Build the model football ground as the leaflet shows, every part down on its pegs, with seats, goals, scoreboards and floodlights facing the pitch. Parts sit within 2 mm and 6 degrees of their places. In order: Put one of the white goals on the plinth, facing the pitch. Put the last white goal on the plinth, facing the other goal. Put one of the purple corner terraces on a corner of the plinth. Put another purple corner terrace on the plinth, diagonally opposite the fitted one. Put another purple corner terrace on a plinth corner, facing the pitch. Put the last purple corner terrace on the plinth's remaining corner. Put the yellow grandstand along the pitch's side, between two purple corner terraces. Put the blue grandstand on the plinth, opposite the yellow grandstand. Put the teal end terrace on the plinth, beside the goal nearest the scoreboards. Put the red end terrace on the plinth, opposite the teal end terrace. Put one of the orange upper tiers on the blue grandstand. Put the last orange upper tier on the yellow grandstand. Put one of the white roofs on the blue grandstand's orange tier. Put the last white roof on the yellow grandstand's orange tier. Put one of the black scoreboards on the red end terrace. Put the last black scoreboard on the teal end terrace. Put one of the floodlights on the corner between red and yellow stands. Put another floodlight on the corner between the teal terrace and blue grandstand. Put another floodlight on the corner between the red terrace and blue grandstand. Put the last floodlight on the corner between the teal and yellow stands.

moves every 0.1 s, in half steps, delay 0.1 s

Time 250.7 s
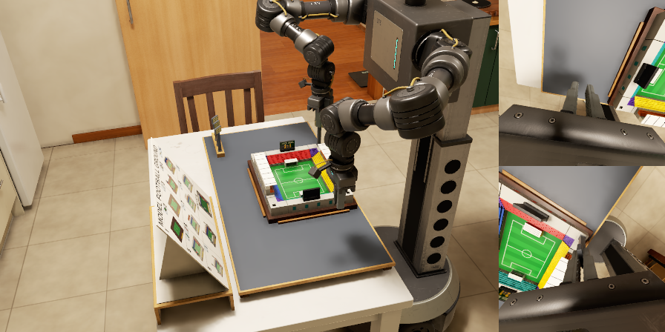C534 R552728653500600501555500583007e511632687 L554727535500600500480500598015e586630492

R500500500500500500510
hold
hold
hold
R501496502
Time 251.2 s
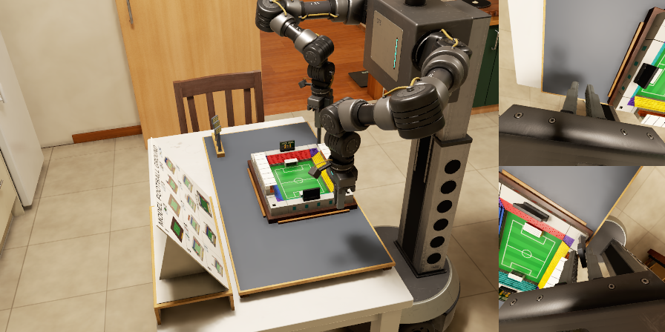C534 R552728653500600501555499583017e511632687 L554727535500600500480500598015e586630492

R501488502
R501474502
R500462500
R500456500
R500462500
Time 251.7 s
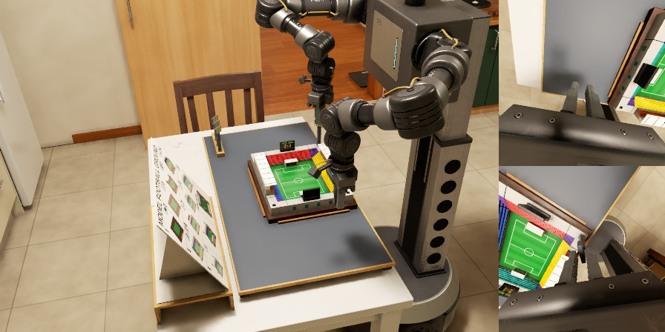C534 R552723653500600501555500583017e511628688 L554727535500600500480500598015e586630492

R500474500
R500486500
hold
hold
hold
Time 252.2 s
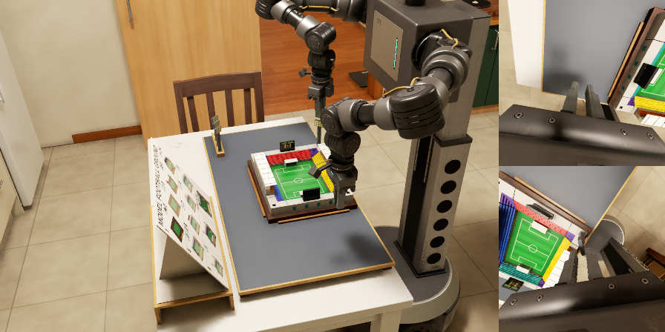C534 R552717653500600501555500583017e512622688 L554727535500600500480500598015e586630492

B500500505
B500500516
B500500533
L503500497 B500500548
R502498495 B500500559
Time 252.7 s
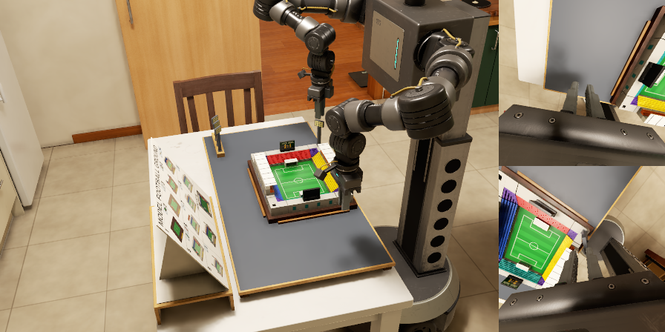C534 R552717649500600500551500586017e510622683 L559727531500600500475500597015e593630490

B500500566
L502500499 B500500570
B500500570
B500500565
R500500500 B500500553
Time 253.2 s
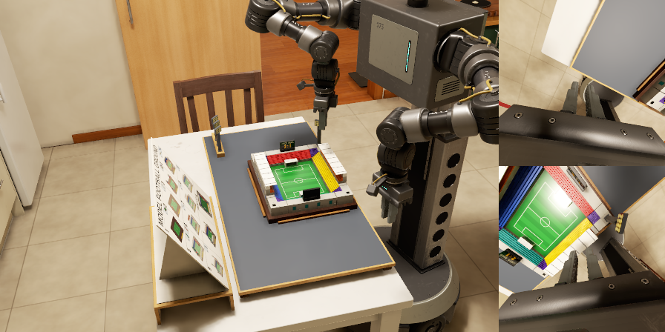C534 R553717629500600501529499596017e504622651 L588727516500600500452500588015e631630484

B500500541
B500500527
L497498503
R498500505 L495498504
hold
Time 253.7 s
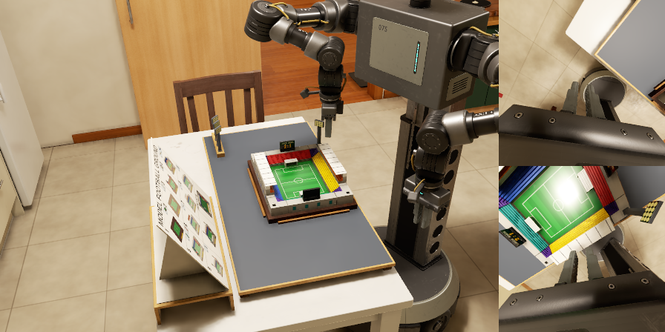C534 R556717618499600501516499599017e504622634 L606727511500600500441500581015e653630485

L498500501
hold
hold
hold
hold
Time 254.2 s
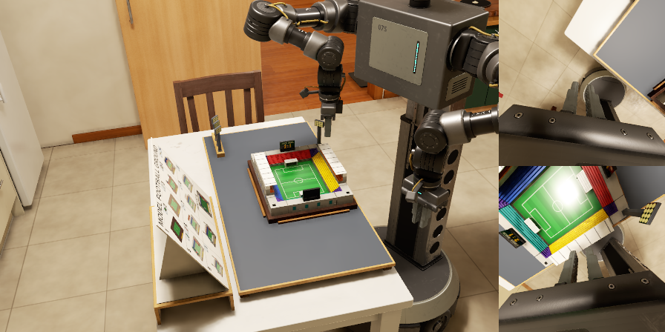C534 R555717619499600501516499599017e504622634 L605727511500600500441500581015e652630485

hold
hold
hold
hold
hold
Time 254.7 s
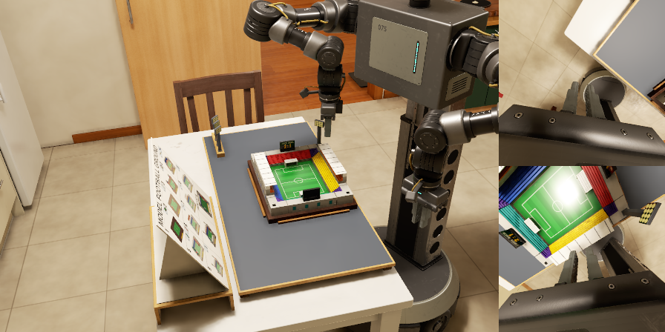C534 R555717619499600501516500599017e504622634 L605727511500600500441500581015e652630485

hold
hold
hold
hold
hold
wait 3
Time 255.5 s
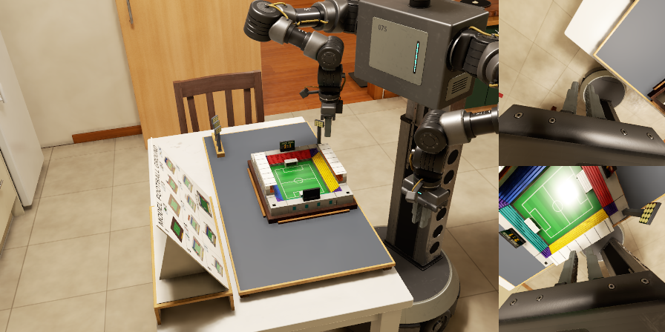C534 R555717619499600501516500599017e504622634 L605727511500600500441500581015e652630485

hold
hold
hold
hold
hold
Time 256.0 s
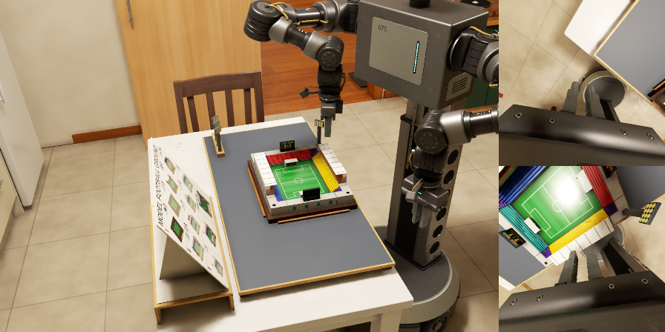C534 R555717619499600501516500599017e504622634 L605727511500600500441500581015e652630485

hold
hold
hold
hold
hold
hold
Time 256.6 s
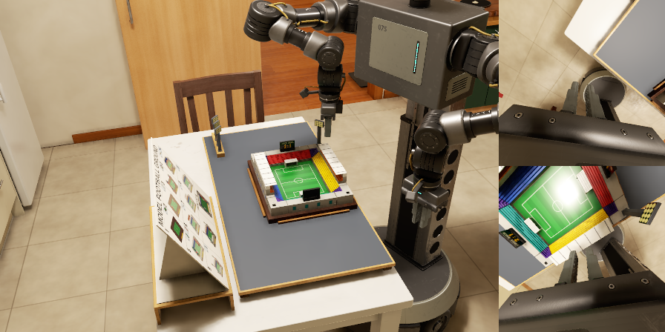C534 R555717619499600501516500599017e504622634 L605727511500600500441500581015e652630485

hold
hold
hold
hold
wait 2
R484502508500494500496
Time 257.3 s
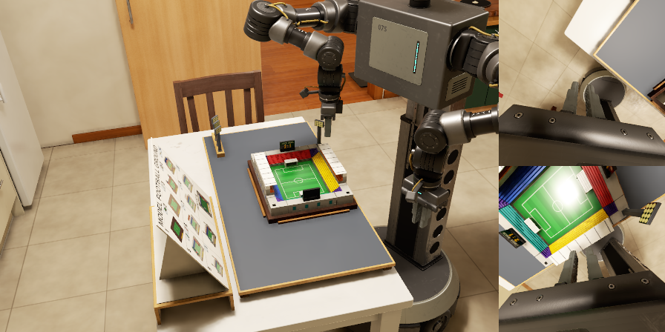C534 R555717619499600501516500599017e504622634 L605727511500600500441500581015e652630485

R464504518500488500500
R434506534500478500500
R408508546500470500500
R388510555500464500500
R382512560500460500500
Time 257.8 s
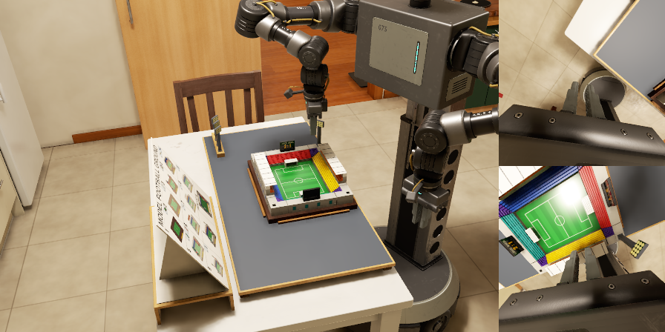C534 R540718625499600501499499600013e495623650 L605727511500600500441500581015e652630485

R382512560500460500500e467510656
R381512558500460500500e483508646
R381510558498458501500e497506632
R381512558500458500500
R379512559500458500500
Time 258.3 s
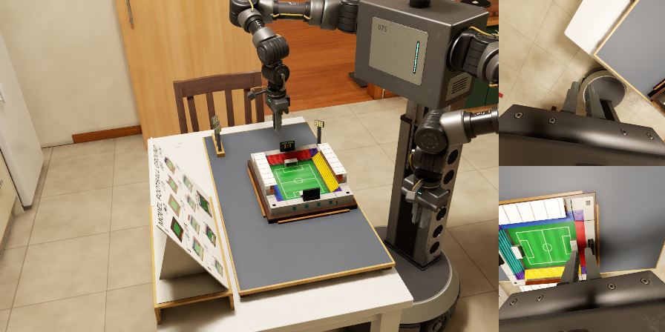C534 R510721640500600500465500594013e488627687 L605727511500600500441500581015e652630485

R381512558500458500500
R381510558499458503500
R381510558499458503500e511502545
R381510558501458502500e508498531
R386512554501460502500e504502516
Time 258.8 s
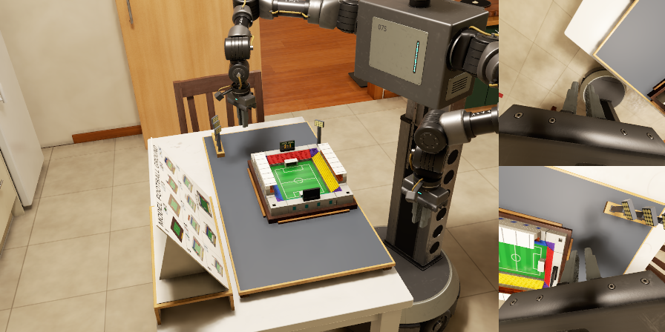C534 R479725655501600500434500575013e490629707 L605727511500600500441500581015e652630485

R398512547501466502500e501502502
R412512540500470500500
R439510525500478500500
R467512515501488502500
R487508505499494503500
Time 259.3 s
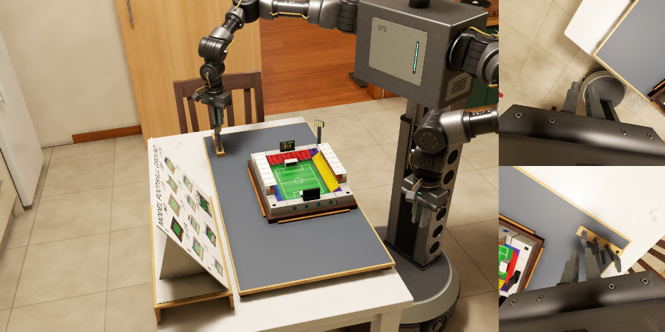C534 R458728665501600500417501556013e490630708 L605727511500600500441500581015e652630485

hold
hold
hold
R499500498
hold
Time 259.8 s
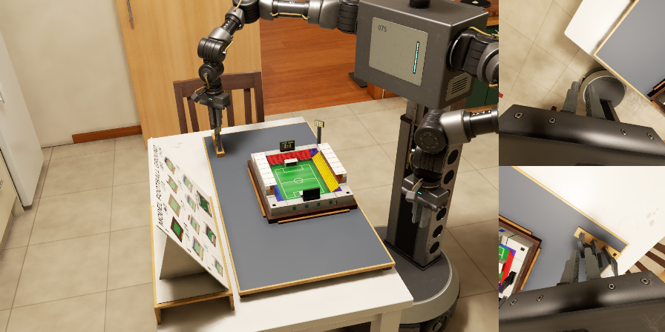C534 R457729666500600500416500555013e490630708 L605727511500600500441500581015e652630485

hold
hold
hold
hold
R500508500
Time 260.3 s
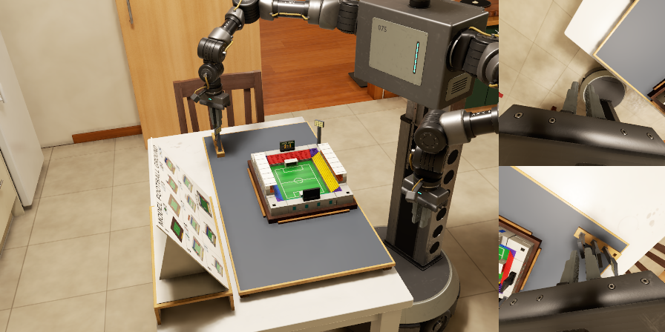C534 R457729665500600500416500555013e490630708 L605727511500600500441500581015e652630485

R502516499
R502526499
R502532499
R500530500
R500524500
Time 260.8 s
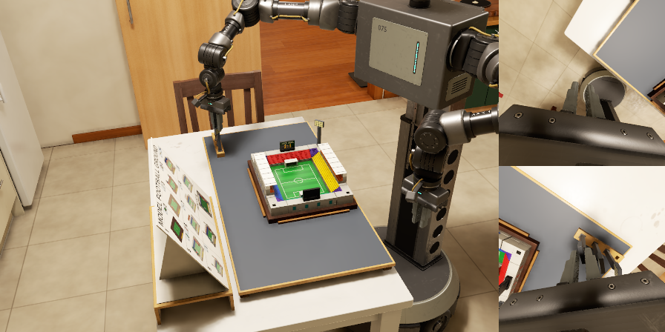C534 R457734665500600500416500555013e490633707 L605727511500600500441500581015e652630485

R500512500501500502500
hold
R500500500
R500500500500500500487
hold
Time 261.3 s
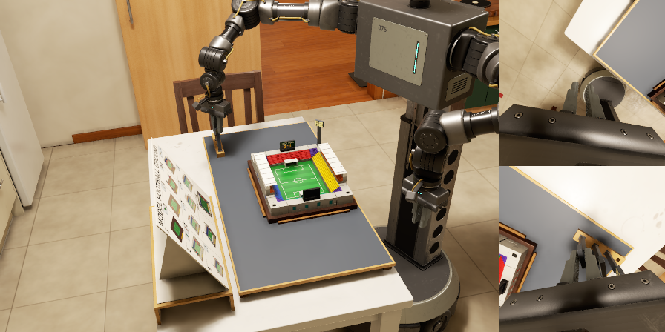C534 R457736665499600500416499555013e490635706 L605727511500600500441500581015e652630485

hold
hold
hold
hold
R500490500
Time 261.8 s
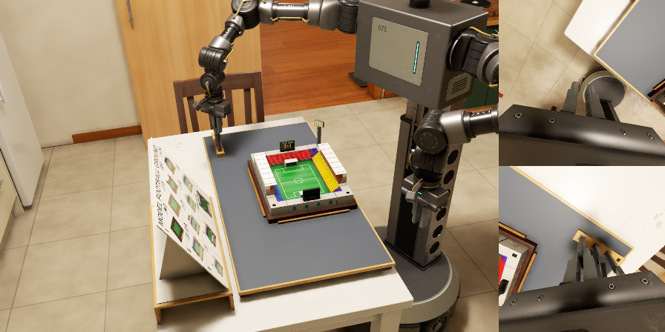C534 R457737665500600500416500555007e490635706 L605727511500600500441500581015e652630485

R500478500
R501460497500498500500
R502446495
R510444481500492500500
R519454461502482499500
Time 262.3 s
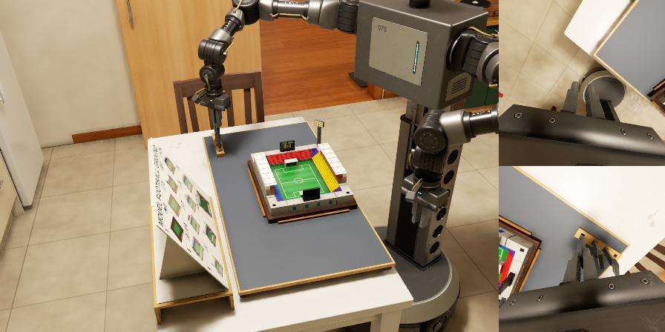C534 R457728664499600500416499554007e490631708 L605727511500600500441500581015e652630485

R534466427502468499500
R546472401502456499500
R555474385499450498500e491472420
R556474384499450498500
R558474384500448500500
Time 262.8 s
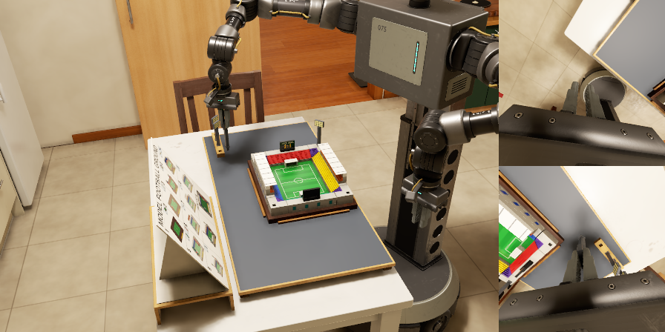C534 R468720643500600501403500523007e489625696 L605727511500600500441500581015e652630485

R558474384500448500500
R556474384500448500500
R556474384499448498500
R556474384499448498500
R558474382498448501500e530474392
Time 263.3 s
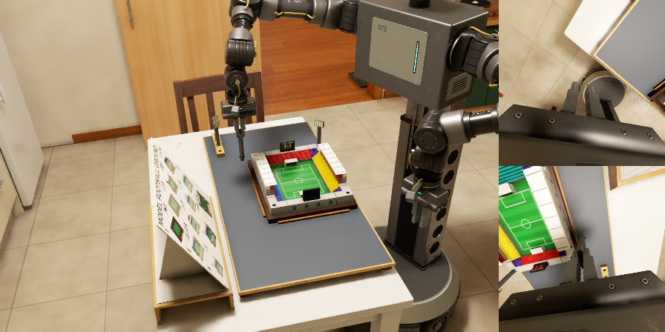C534 R483713614500600501403500477007e490619671 L605727511500600500441500581015e652630485

R558478382498448501500
R558484382500448500500
R558492382500448500500
R553500388500450500500
R548514402498456501500
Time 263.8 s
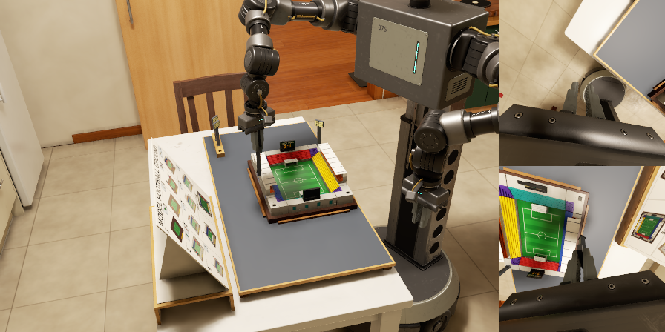C534 R498709584499600501423500436007e500615643 L605727511500600500441500581015e652630485

R541528416497462499500
R531544437498472501500
R524552450500478500500
R514548469500486500500
R507534485498492501500
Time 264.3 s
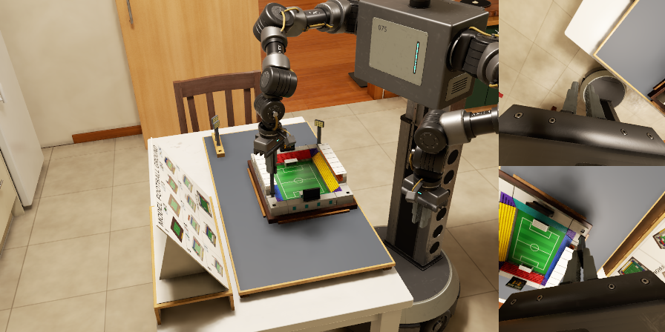C534 R507718566500600501443500418007e512622624 L605727511500600500441500581015e652630485

R502516495
hold
hold
hold
hold
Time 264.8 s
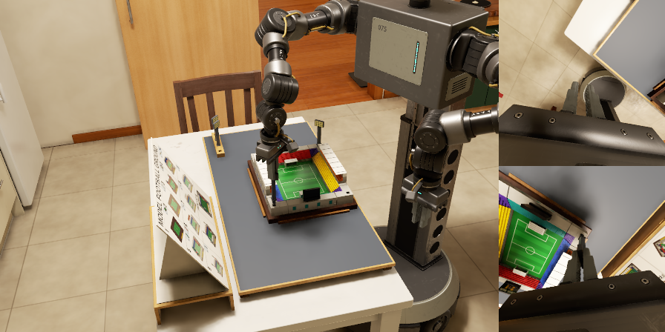C534 R507722565499600499445499417007e513625621 L605727511500600500441500581015e652630485

hold
hold
hold
hold
hold
hold
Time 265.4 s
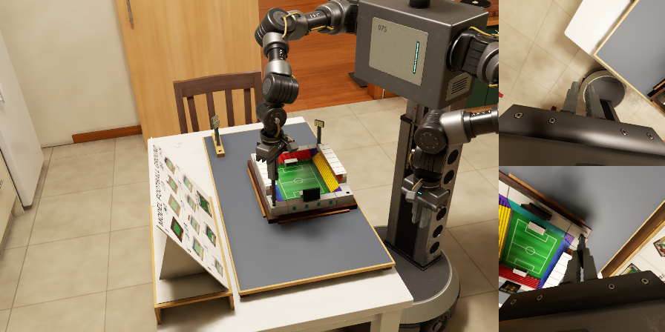C534 R507722565499600499445499417007e513625621 L605727511500600500441500581015e652630485

hold
hold
hold
hold
hold
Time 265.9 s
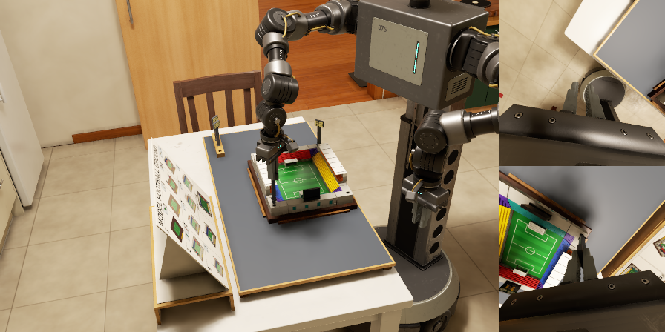C534 R507722565499600499445499417007e513625621 L605727511500600500441500581015e652630485

hold
R500502500
R501506502
R501508502499500498500
R500508500
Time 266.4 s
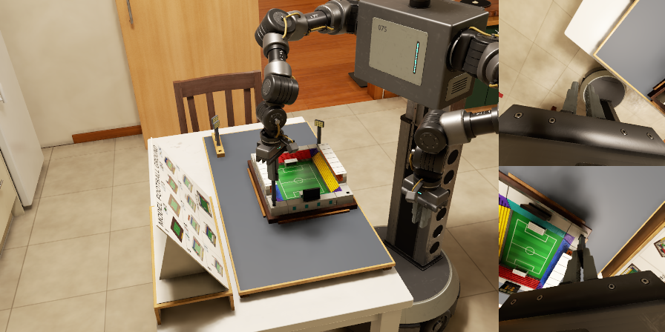C534 R507722565500600500445499417007e513625621 L605727511500600500441500581015e652630485

R500508500
R500510500
R500510500
R500510500
R500510500
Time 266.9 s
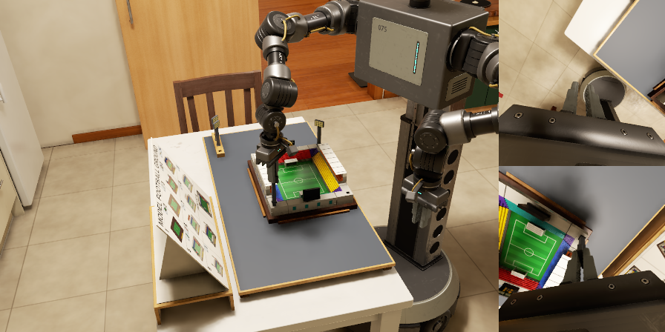C534 R507725565500600499445500417007e513627621 L605727511500600500441500581015e652630485

R500510500
R500510500
R500510500
R500506500
hold
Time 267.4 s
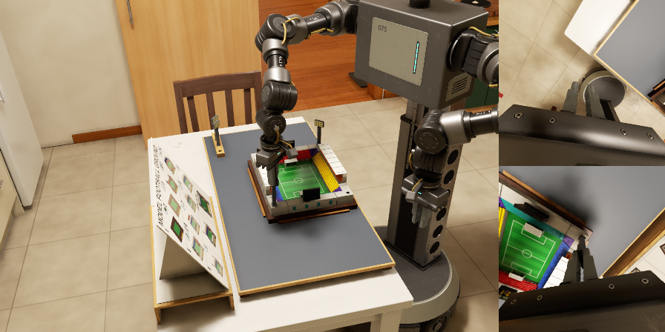C534 R507728565500600499445500417007e513629621 L605727511500600500441500581015e652630485

hold
R500502500
R500504500
R500506500
hold
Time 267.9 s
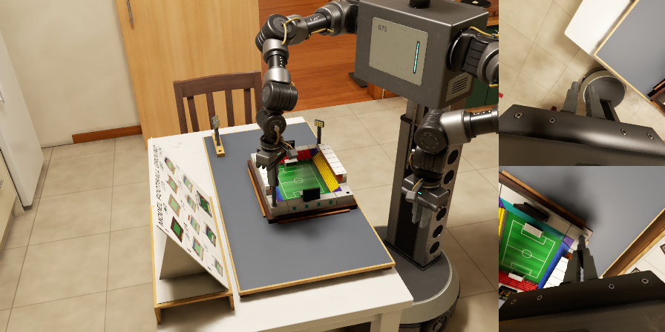C534 R507728565500600499445500417007e513629621 L605727511500600500441500581015e652630485

R500500500
hold
hold
hold
hold
hold
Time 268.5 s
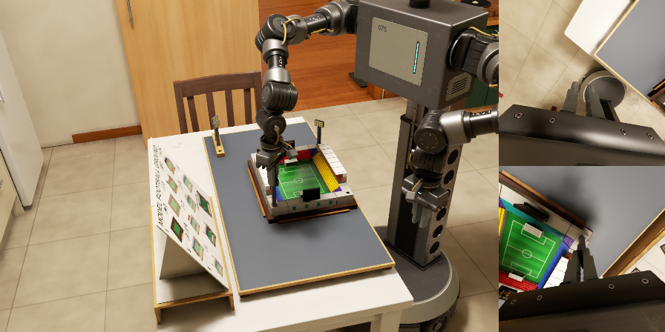C534 R507728565500600499445500417007e513629621 L605727511500600500441500581015e652630485

hold
hold
hold
hold
hold
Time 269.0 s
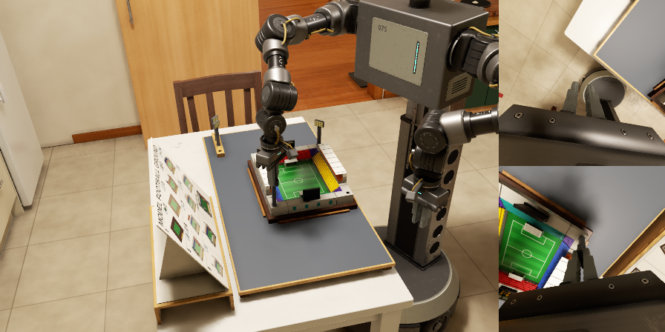C534 R507728565500600499445500417007e513629621 L605727511500600500441500581015e652630485

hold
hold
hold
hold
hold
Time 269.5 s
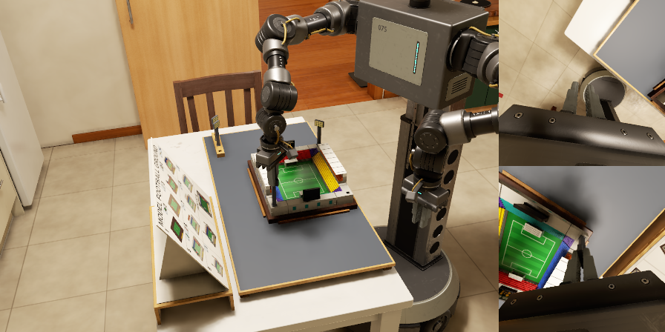C534 R507728565500600499445500417007e513629621 L605727511500600500441500581015e652630485

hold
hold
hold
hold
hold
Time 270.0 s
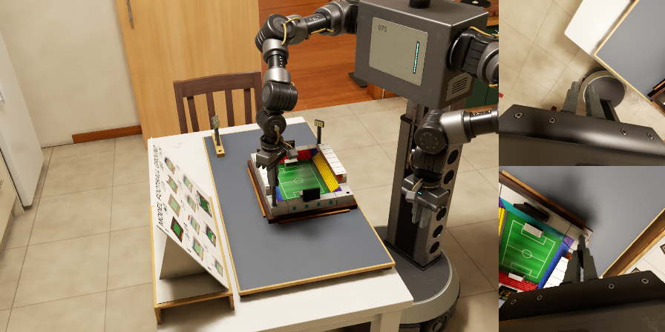C534 R507728565500600499445500417007e513629621 L605727511500600500441500581015e652630485

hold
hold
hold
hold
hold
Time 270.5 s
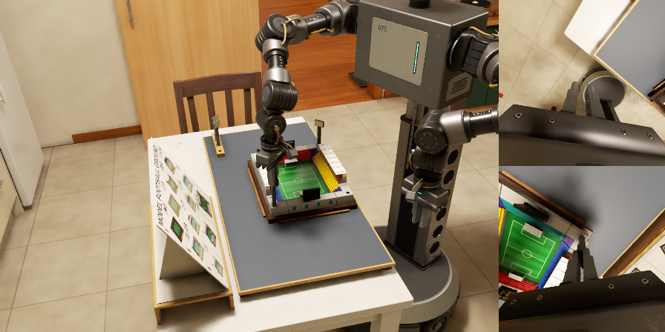C534 R507728565500600499445500417007e513629621 L605727511500600500441500581015e652630485

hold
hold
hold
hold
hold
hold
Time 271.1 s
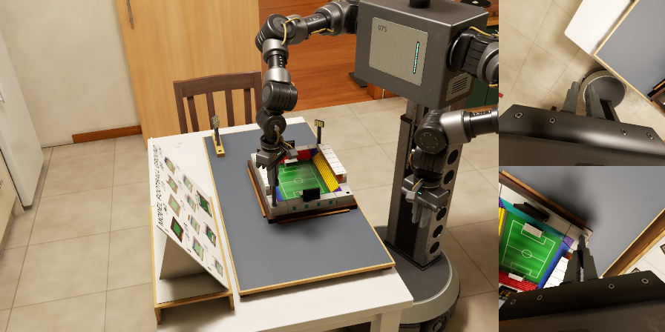C534 R507728565500600499445500417007e513629621 L605727511500600500441500581015e652630485

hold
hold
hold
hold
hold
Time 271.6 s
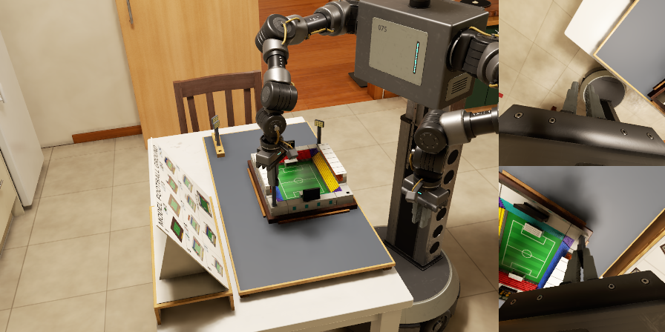C534 R507728565500600499445500417007e513629621 L605727511500600500441500581015e652630485

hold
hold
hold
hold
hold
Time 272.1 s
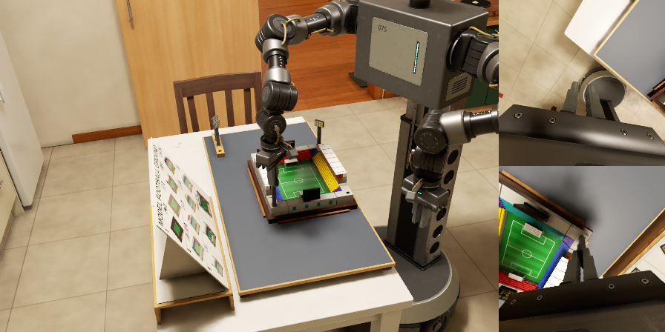C534 R507728565500600499445500417007e513629621 L605727511500600500441500581015e652630485

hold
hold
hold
R500500500500500500510
hold
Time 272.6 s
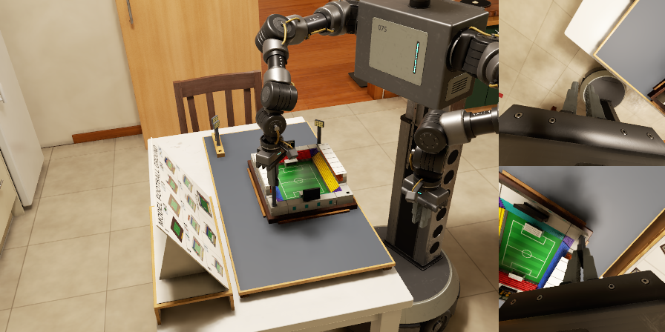C534 R507728565500600499445500417007e513629621 L605727511500600500441500581015e652630485

hold
hold
hold
R501494502
R500486500
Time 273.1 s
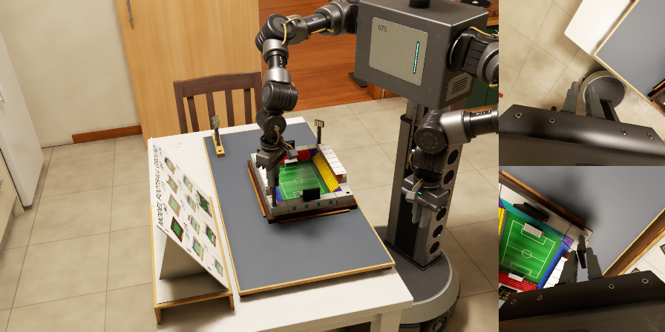C534 R507728565500600499445500417017e513629621 L605727511500600500441500581015e652630485

R500468500
R499452503500500500496
R495448515500504500500
R488460530500512500500
R473480558500524500500
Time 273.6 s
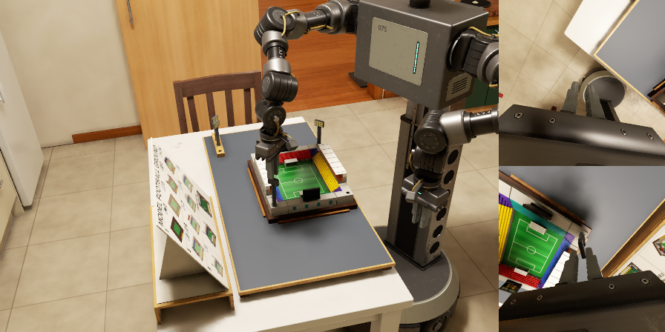C534 R507719566500600499444499417013e512623623 L605727511500600500441500581015e652630485

R458498587500534500500
R448510612502544499500
R446512621501548497500
R446512621499548498500
R446512621500548500500
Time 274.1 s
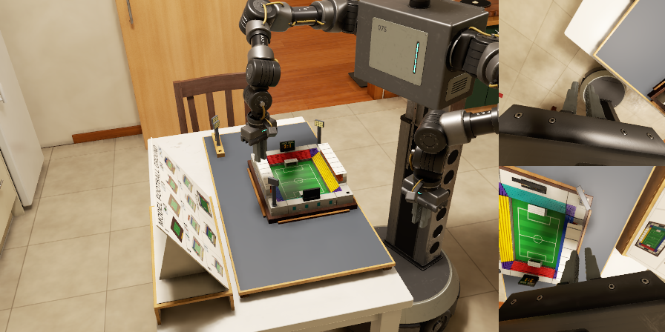C534 R496718588500600500421500438013e499621643 L605727511500600500441500581015e652630485

R446512621502548499500
R446512621502548499500
R446512621500550500500
R446512621500550500500e486506610
R446510621500548500500
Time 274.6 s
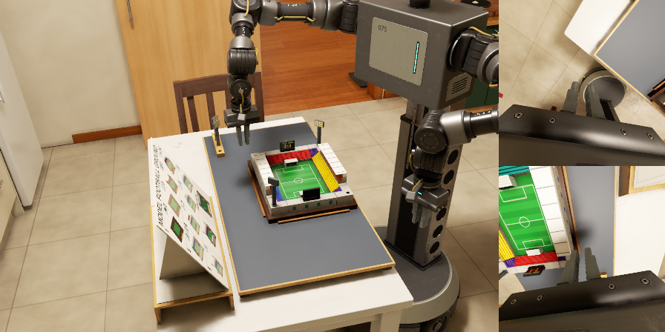C534 R482721618500600499403500477013e489624673 L605727511500600500441500581015e652630485

R444510622502548499500
R445512619502548499500
R446512621502548499500
R447512619501548502500
R447512619501548502500
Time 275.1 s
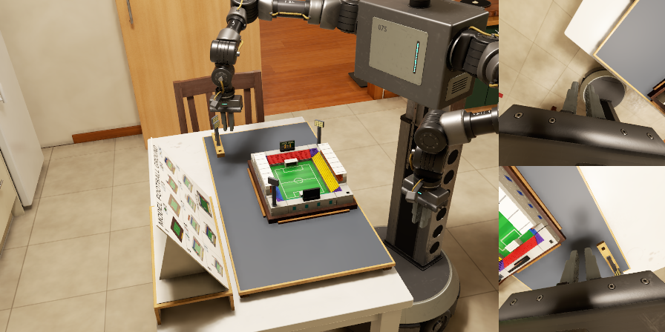C534 R468724648501600500402501519013e489627699 L605727511500600500441500581015e652630485

R451512608500544500500e515508563
R458510593500536500500
R468512568501528502500
R480514544503518501500
R491510521502508499500
